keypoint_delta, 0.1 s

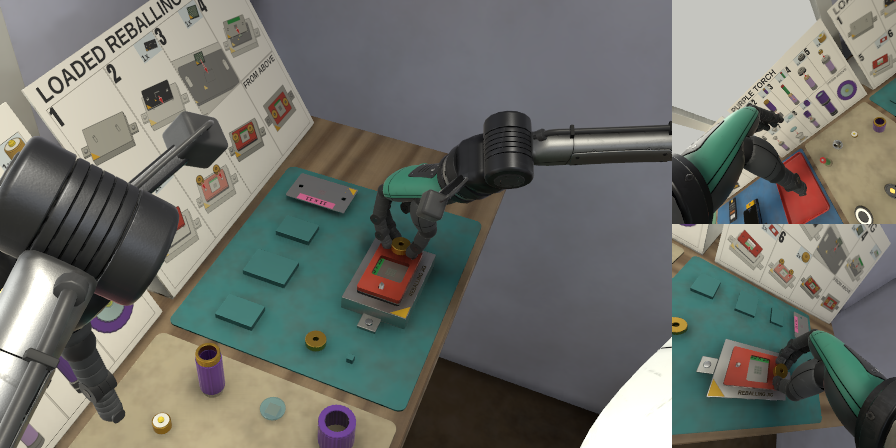R 104 637 652, 0 100 0, -73 0 68, 17, tips 15 31 124, 24 63 125, 6 63 126, -10 42 57, -22 42 51. L -186 406 287, 0 100 0, 88 0 -48, 96, tips 15 12 123, 21 -106 124, 4 -106 125, -13 -107 122, -28 -104 102. Base. Camera 1508, 2 68 73, 100 -3 0

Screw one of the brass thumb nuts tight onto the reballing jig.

R499499500481501505519501496t501513496i499494498m500491496r500501499l500500500 L500500500 B500500500
